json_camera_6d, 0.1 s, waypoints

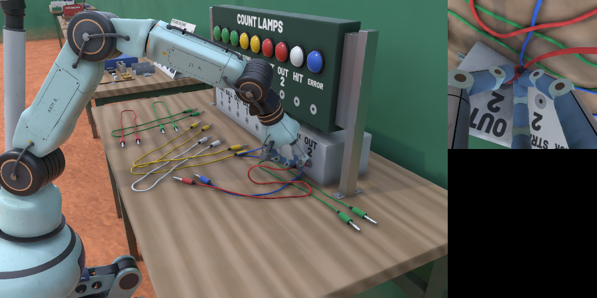R 178 33 904, 45 70 55, -50 -32 81, 3, tips 0 -18 144, 1 3 145, -7 2 148. Base. Camera 473, -3 -90 -43
{"arm": {"position": [0.178, 0.033, 0.904], "rotation": [-0.741, 0.638, -0.210, -0.501, -0.317, 0.805], "gripper": 0.003, "thumb": [0.000, -0.018, 0.144], "index": [0.001, 0.003, 0.145], "middle": [-0.007, 0.002, 0.148]}, "base": [0.000, 0.000, 0.000]}

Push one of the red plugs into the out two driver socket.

{"arm": {"position": [0.186, 0.031, 0.908], "rotation": [-0.740, 0.638, -0.211, -0.504, -0.319, 0.803], "gripper": 0.052, "thumb": [0.000, 0.015, 0.121], "index": [-0.038, -0.022, 0.094], "middle": [0.037, -0.022, 0.093]}, "base": [0.001, 0.000, 0.000]}
